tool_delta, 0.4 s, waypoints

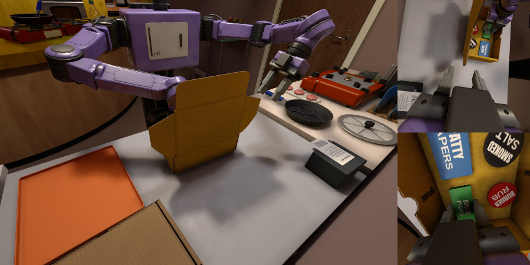R -57 449 507, 0 100 0, 48 0 -88, 44. L 236 245 530, -46 86 -22, -49 -3 87, 45. Base. Camera 467, 2 62 79, 100 -4 0

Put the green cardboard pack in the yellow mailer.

R499500501500500500515 L500500500 B500500500
